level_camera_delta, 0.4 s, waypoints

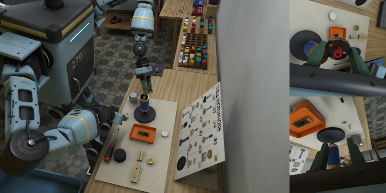R -132 758 608, 33 78 53, -87 3 49, 40. L 6 670 705, 18 80 -58, -36 -49 -79, 51. Base. Camera 889, -1 71 70, 100 2 0

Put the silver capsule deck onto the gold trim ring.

R498504503500500500500 L488504504519485512490 B500500500
